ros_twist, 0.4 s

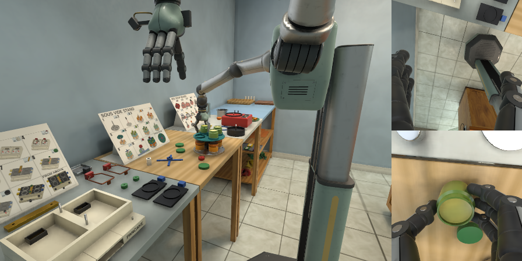R 577 -545 36, 1 0 -100, -100 0 -1, 49, tips 0 -35 145, 23 23 147, 0 32 146, -23 22 146. L 367 422 461, 0 0 -100, 0 -100 0, 126, tips 0 76 145, 23 -74 147, 0 -74 147, -23 -74 147. Base. Camera 149 901 466, 30 -91 -27, -95 -31 -2

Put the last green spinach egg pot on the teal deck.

right_twist: {linear: {x: 0.002, y: 0.015, z: 0.061}, angular: {x: 0.01, y: -0.01, z: 0.12}}
right_gripper: {position: 0.034}
right_thumb: {thumb_x: 0.000, thumb_y: 0.000, thumb_z: 0.000}
right_index: {index_x: 0.000, index_y: -0.003, index_z: 0.000}
right_middle: {middle_x: 0.000, middle_y: -0.003, middle_z: 0.000}
right_ring: {ring_x: 0.000, ring_y: -0.004, ring_z: -0.001}
left_twist: {linear: {x: 0.000, y: 0.000, z: 0.000}, angular: {x: 0.00, y: 0.00, z: 0.00}}
left_gripper: {position: 0.126}
left_thumb: {thumb_x: 0.000, thumb_y: 0.000, thumb_z: 0.000}
left_index: {index_x: 0.000, index_y: 0.000, index_z: 0.000}
left_middle: {middle_x: 0.000, middle_y: 0.000, middle_z: 0.000}
left_ring: {ring_x: 0.000, ring_y: 0.000, ring_z: 0.000}
cmd_vel: {linear: {x: 0.000, y: 0.000}, angular: {z: 0.000}}
